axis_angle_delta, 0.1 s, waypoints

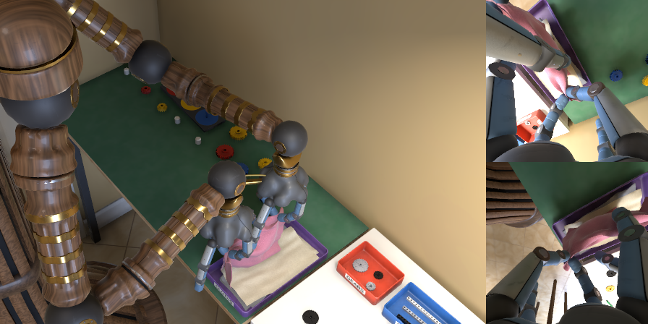R 409 -284 937, 1 1 -100, 54 -84 0, 1, tips 0 -6 175, 116 0 177, 2 15 174, -115 0 177. L 575 -234 936, -3 -1 -100, -49 87 0, 0, tips 0 11 175, 115 0 177, 0 -8 173, -115 0 177. Base. Camera 47 -1104 2297, 29 59 -75, 91 -41 3

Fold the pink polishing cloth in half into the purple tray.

right position: 2.2 1.5 0.5; rotation: -0.77 -0.57 0.30 0.1; gripper: 0.0; thumb: 0.0 0.4 -0.3; index: 0.0 0.0 0.0; middle: -0.2 -0.8 -0.4; ring: 0.0 0.0 0.0
left position: 2.3 1.1 0.6; rotation: 0.58 -0.27 -0.77 0.1; thumb: 0.0 -0.5 -0.3; index: 0.0 0.0 0.0; middle: 0.0 0.7 -0.4; ring: 0.0 0.0 0.0
base: 0.0 0.0 0.0
